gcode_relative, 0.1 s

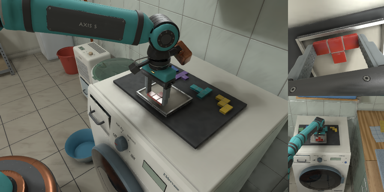R 664 -350 56, 0 0 -100, 6 100 0, 73. Camera 259 -697 483, 55 55 -63, 72 -70 1

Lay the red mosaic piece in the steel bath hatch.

G91 G1 X-0.2 Y-1.1 Z-2.5 A0.0 B0.1 C-0.6 S63.0
